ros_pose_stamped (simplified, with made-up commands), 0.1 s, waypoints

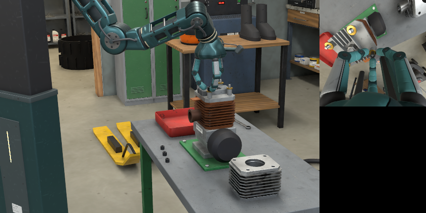R 297 -431 260, 0 0 -100, -99 16 0, 22, tips 0 -20 152, 17 10 152, -17 10 153. Base. Camera -1030 -1163 664, 78 55 -30, 57 -82 -3
pose: {position: {x: 0.2967, y: -0.4313, z: 0.2603}, orientation: {x: 0.649, y: -0.761, z: -0.003, w: 0.000}}
gripper: {position: 0.0221}
thumb: {thumb_x: 0.0000, thumb_y: -0.0197, thumb_z: 0.1523}
index: {index_x: 0.0166, index_y: 0.0096, index_z: 0.1524}
middle: {middle_x: -0.0166, middle_y: 0.0096, middle_z: 0.1526}
base: {forward: 0.0000, left: 0.0000, turn_left: 0.000}

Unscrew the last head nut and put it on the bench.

pose: {position: {x: 0.2971, y: -0.4311, z: 0.2577}, orientation: {x: 0.650, y: -0.760, z: 0.000, w: 0.001}}
gripper: {position: 0.0225}
thumb: {thumb_x: 0.0000, thumb_y: -0.0198, thumb_z: 0.1523}
index: {index_x: 0.0180, index_y: 0.0102, index_z: 0.1520}
middle: {middle_x: -0.0171, middle_y: 0.0095, middle_z: 0.1527}
